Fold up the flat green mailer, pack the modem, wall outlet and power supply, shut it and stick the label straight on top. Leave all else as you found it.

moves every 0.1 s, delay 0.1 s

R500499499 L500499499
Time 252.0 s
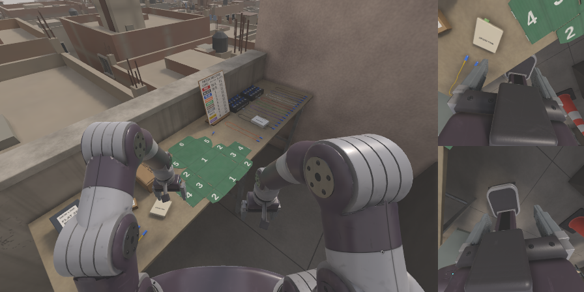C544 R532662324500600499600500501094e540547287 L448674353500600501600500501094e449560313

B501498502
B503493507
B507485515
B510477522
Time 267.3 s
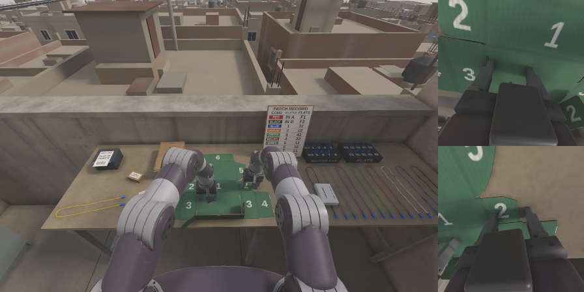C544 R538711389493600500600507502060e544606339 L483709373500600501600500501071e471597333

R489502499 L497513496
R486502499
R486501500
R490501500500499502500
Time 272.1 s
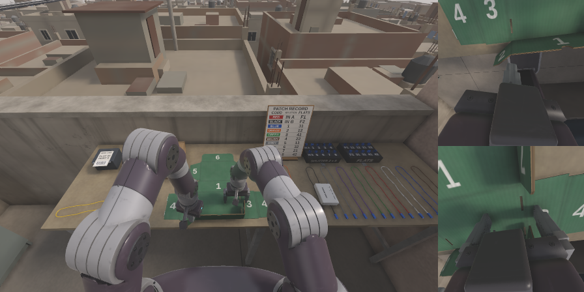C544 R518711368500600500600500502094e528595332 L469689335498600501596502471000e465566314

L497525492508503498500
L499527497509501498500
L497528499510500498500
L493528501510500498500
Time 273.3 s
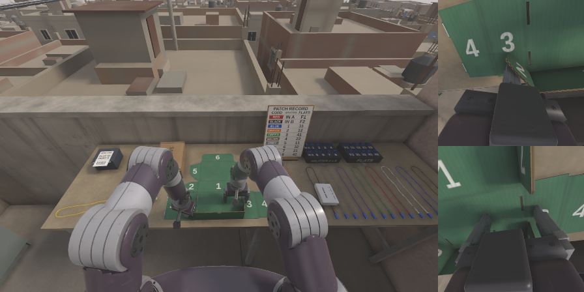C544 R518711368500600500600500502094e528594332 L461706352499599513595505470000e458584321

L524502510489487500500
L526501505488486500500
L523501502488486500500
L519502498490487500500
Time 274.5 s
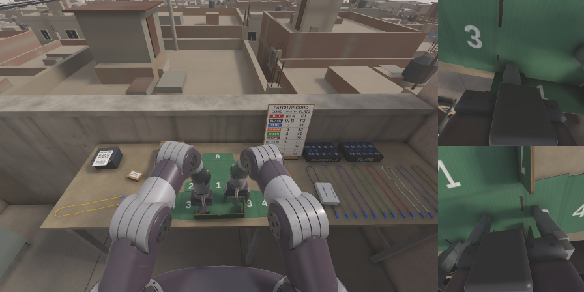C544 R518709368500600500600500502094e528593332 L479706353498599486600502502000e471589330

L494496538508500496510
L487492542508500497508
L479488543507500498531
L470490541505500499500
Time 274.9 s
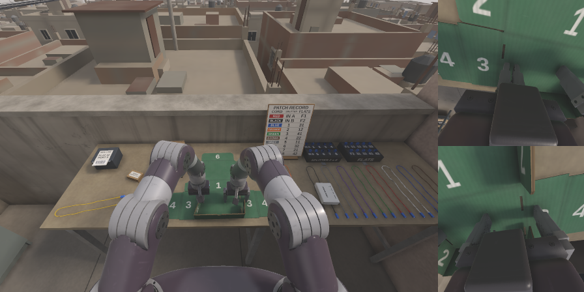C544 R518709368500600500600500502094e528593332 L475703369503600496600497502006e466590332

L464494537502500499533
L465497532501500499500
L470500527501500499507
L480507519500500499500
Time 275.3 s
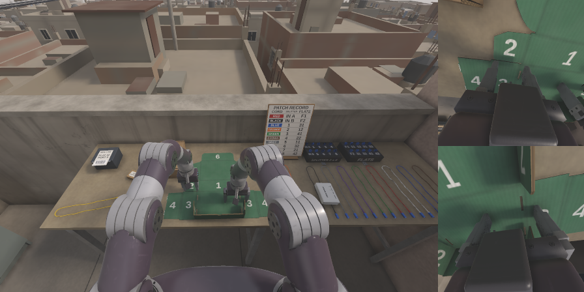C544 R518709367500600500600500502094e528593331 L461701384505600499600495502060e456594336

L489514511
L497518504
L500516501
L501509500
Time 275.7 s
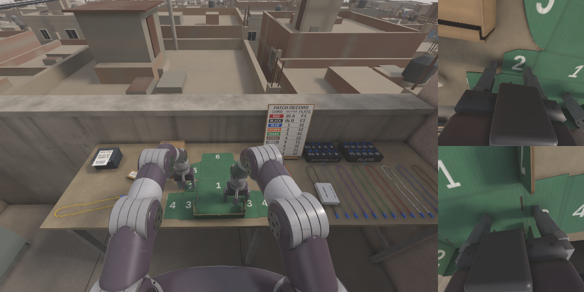C544 R518709367500600500600500502094e528593331 L457707388506600498600494502060e452602338

L501503500501500500500
hold
hold
R500510499 L504501499
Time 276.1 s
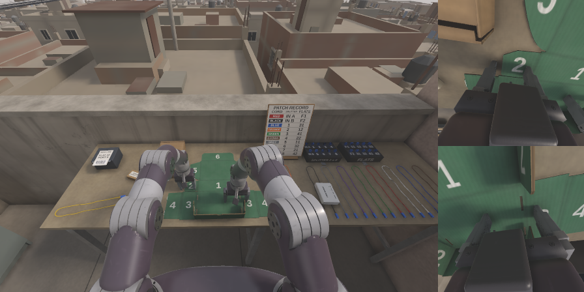C544 R518709368500600500600500502094e528593332 L457708388505600499600495502060e452604338

R501512498 L507501499
L509501498
L510501498
L508501499
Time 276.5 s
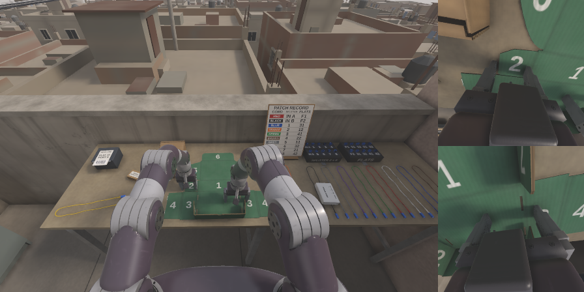C544 R519709368500600500600500502094e528593332 L459708388505600499600495502061e454604338

L505500500
L504493500
L506485500
L511477501
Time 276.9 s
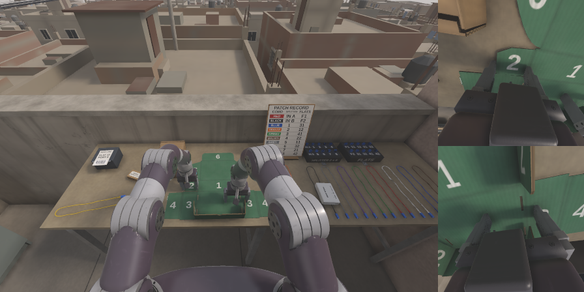C544 R519709368500600500600500502094e529593332 L460706388505600499600495502062e455603338

L518472501500499498496
L529471502500499493500
L539476502500500487483
L547490503500501483500
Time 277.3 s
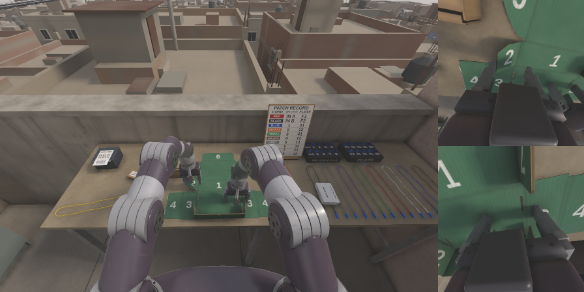C544 R519709368500600500600500502094e529593332 L467693389509600500600491503053e458594337

L549510503499501482481
R501512498499499500500 L540529503499500486500
R501512498 L527538503499500491500
L517529502500500495497
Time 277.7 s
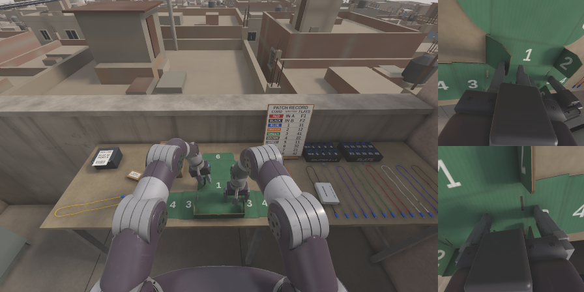C544 R518709368500600500600500502094e528593332 L484697389528596499596473503028e460597336

L510521500
L505512500
hold
hold
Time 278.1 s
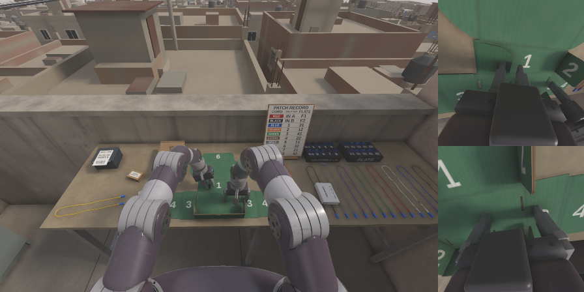C544 R518709368500600500600500502094e528593332 L487704389530595499595470503025e462605338

L500498501500500502500
L498493502500501506500
L493485503500501510500
L487480504500501513500
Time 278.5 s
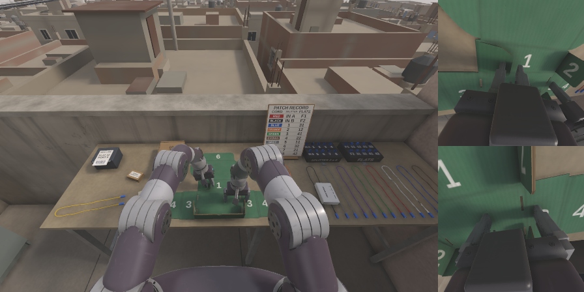C544 R518709368500600500600500502094e528593332 L486702389525597499597475502025e463604337

L478478503499501515500
R501511498 L471480502499500515488
R501505498 L468488505500500513500
R499498498500499500494 L470498508500500510500
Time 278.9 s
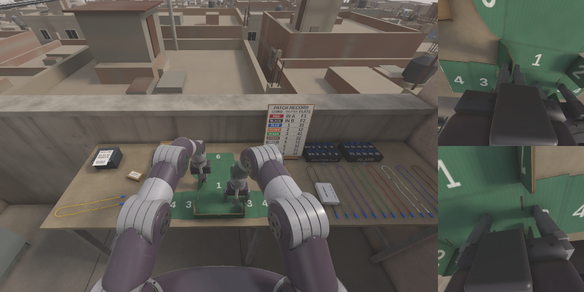C544 R518709368500600500600500502094e528593332 L476694391505600499600495502013e464597336

R490493498 L479505510
R480490497501499500493 L490508509500500503500
R475493497 L496505504
R476500497500500499500 L499502500
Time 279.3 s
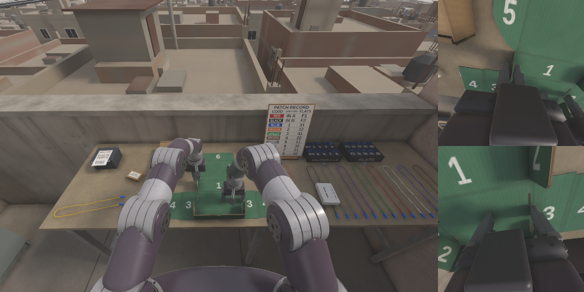C544 R513706366500600500600500503082e525591329 L469696394498600499600502502013e462601336

R484506497
R494510498
R500511498
R501509498
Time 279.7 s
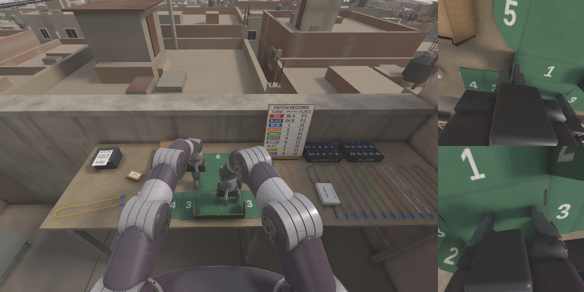C544 R507709365501600500600499503082e521593329 L469697394497600499600503502013e462602337

R501510498
hold
hold
hold
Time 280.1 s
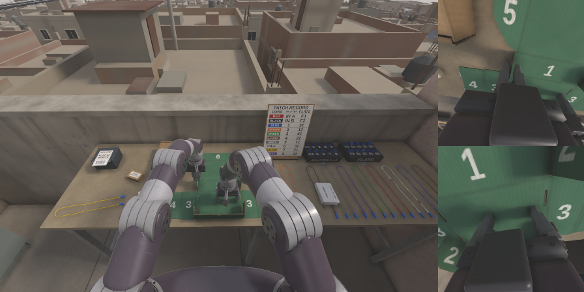C544 R507709366500600500600500503082e521594330 L469697395497600499600503502013e462603338

L500500500500500500487
hold
hold
hold
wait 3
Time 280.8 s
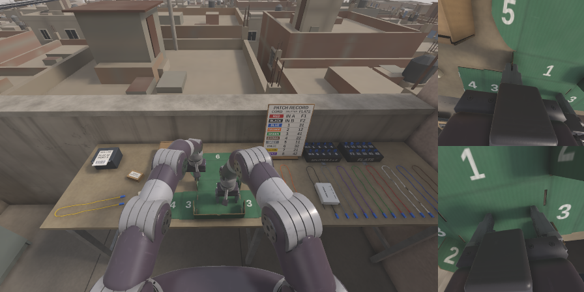C544 R507709366500600500600500503082e521594330 L469697395498600499600502502002e462603338

hold
R502510497 L498499499502500500500
R502511497 L498497498506500499500
L497496496510500498500
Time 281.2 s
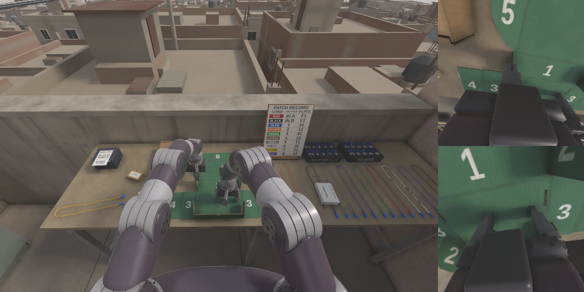C544 R507709366500600500600500503082e521594330 L469696395499600500600501502002e462602337

L497494494513500497500
L497493492516500497500
L498493490517500498500
L498494488517501499500
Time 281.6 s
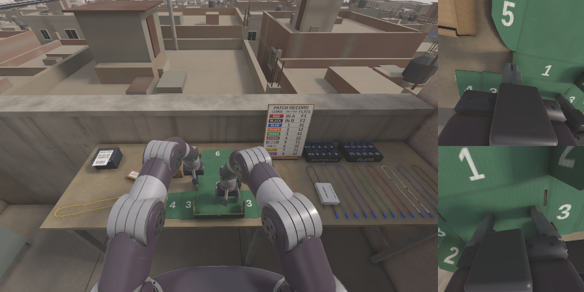C544 R507709366500600500600500503082e521594330 L469695393504598521600496502002e460590333

L498495487517501499500
L498496486515501498500
L499498484512501499500
L501500479507500501500
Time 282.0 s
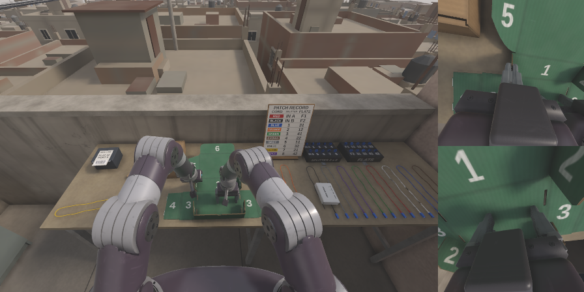C544 R507709366500600500600500503082e521594330 L468692389507588546600493500002e460582328

L502502474502498503500
L505505472498493505500
L507508474496488506500
L508511475496484505500
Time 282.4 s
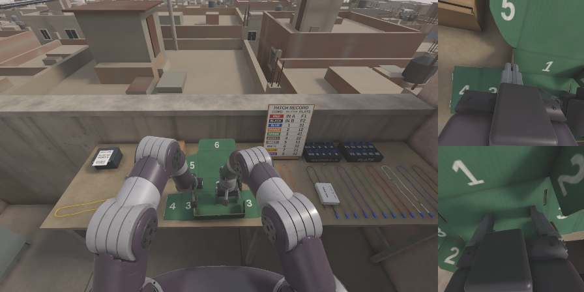C544 R507709366500600500600500504082e521594330 L469692382501583556600497503003e464580325

L508514476496483503500
L506517477497487498500
L504518480498491494500
L502517486498495493500
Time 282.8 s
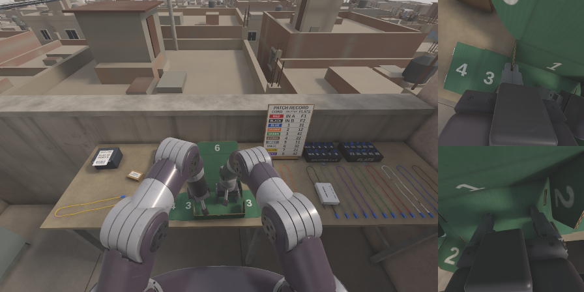C544 R507709366500600500600500504082e520594330 L472695373485584553597503522003e474581324

L501515492
L500510496
L500506499499499497500
hold
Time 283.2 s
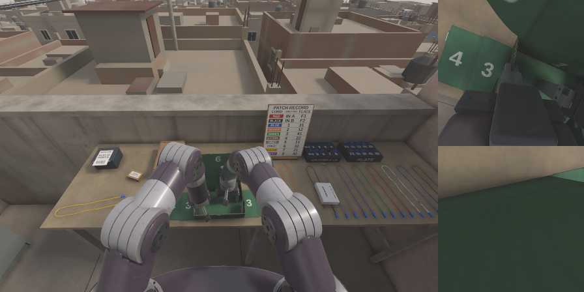C544 R507709367500600500600500504082e521594331 L473700370487584552597499526003e475584324

hold
L499507500
L499509499
L499509499
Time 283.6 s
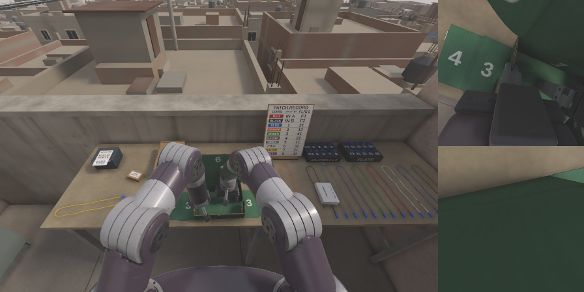C544 R507709367500600500600500504082e521594331 L473700370488584553596498526002e474585324

R503510498500502499468
R502503498500501500500
R503493497500500500460
R503477497500499500460
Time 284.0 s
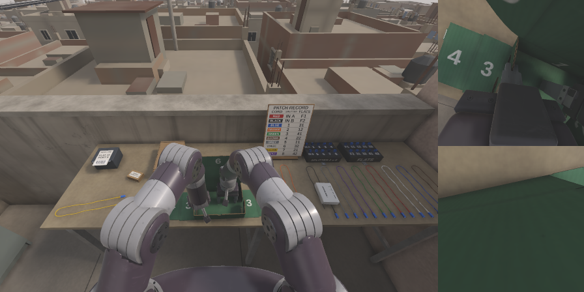C544 R507709366500600500600500504054e521594330 L473700369488584553596497526003e474585324

R504461493500500500466
R505455485501500500500e506454484 L498507501e498505502
R506456478502500501495e503471489 Le498505505
R505471466505500502500
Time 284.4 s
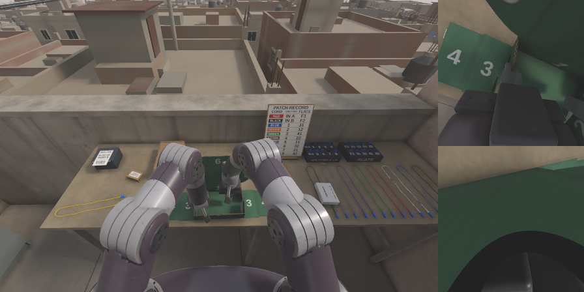C544 R509696362500600501600500505005e523581326 L473701369488584552596497527002e474586324

R504489455509500503500
R502498449510500504500
R502503452509500505500
R505513467506500503500
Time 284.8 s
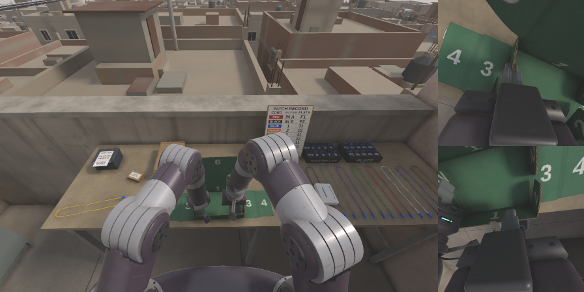C544 R511690345495599513600504505000e524569314 L472702369488584552596497527002e474586325

R508522483504500501500
R508521499
R506514509
R503505514
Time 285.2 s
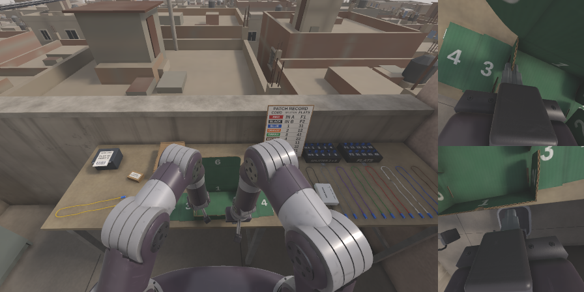C544 R514697336492598520600507505000e524572313 L472702369488584552596497527002e474586324

R501498514500500500510
R502492505500500500508
R506488497500500499514
R515483493
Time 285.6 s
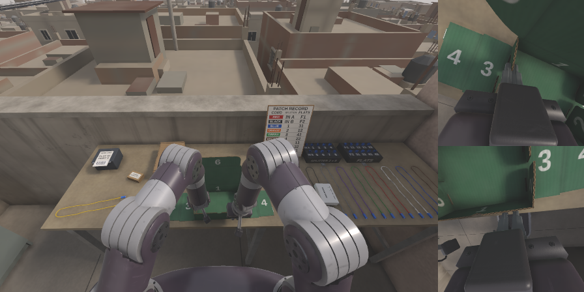C544 R515697341492598519600507505009e526573315 L472702369488584552596497527002e474586324

R524481496498500498517 L499507500
R533486508496500496500
R537494520495501496510
R532498522495501497500
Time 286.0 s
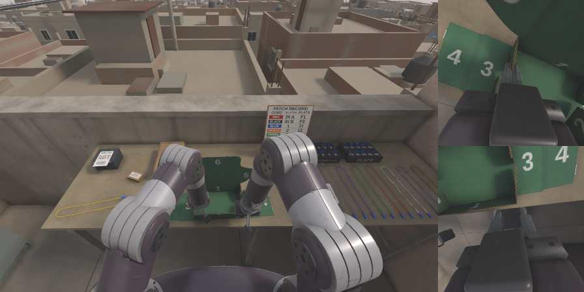C544 R524690340495598517600504505038e532566313 L472702369488584552596497527002e474586325

R524499517496500498500
R519499512497500499500
R517499510497500499500
R517500510
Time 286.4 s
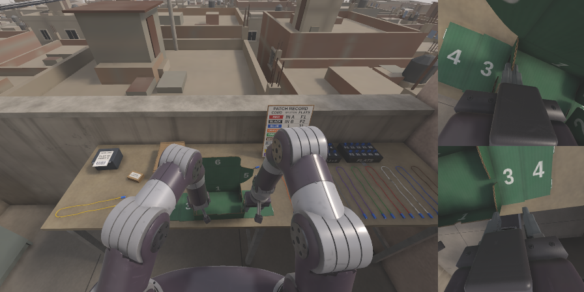C544 R535689347498599511600501504048e539566318 L472702369488584552596497527002e474586324

R523503515497500500500
R532508522495500501500
R535516526494499503500
R533524525496499505500
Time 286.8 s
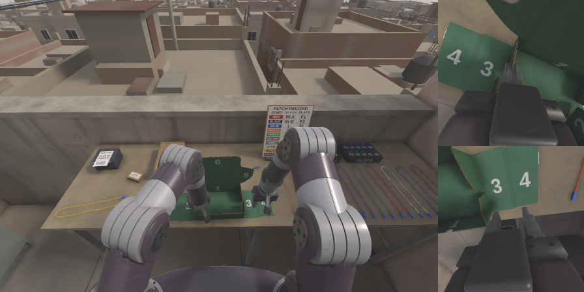C544 R545691353497600506600502504048e547570322 L473702369488584552596497527002e474586324

R526527522497500504500
R519526517498500502500
R511523511
R505521506500500500500
